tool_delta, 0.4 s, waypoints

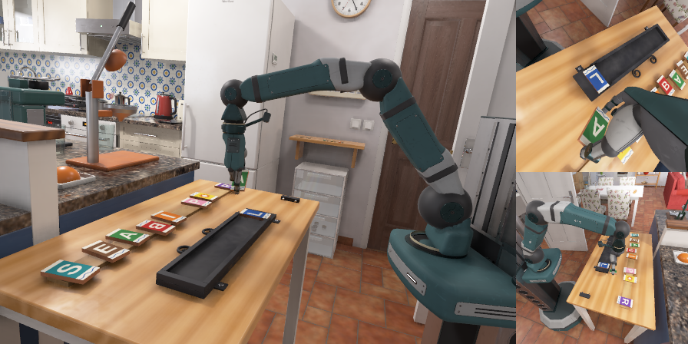R -31 225 896, 12 80 59, -9 60 -80, 49, tips 16 3 125, 15 88 126, 6 45 62. Camera 308, 2 22 98, 100 -10 0

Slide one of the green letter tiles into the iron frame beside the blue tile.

R532518491490484430485t500509500i500490500m500500500
